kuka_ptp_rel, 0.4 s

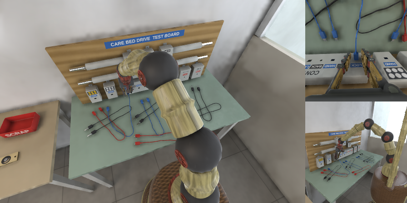R joints -11 23 28 78 -5 34 14, 735 123 904, 29 1 -96, -1 100 0, 36. Torso joints 156. Base. Head -19 52. Camera 45 167 1643, 58 -20 -79, -32 -95 0

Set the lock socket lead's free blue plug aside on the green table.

PTP_REL {A1 -0.83, A2 -4.64, A3 -0.41, A4 3.19, A5 0.47, A6 2.82, A7 0.89}
SET_base({forward -0.3, left 0.0, turn_left 0.02})
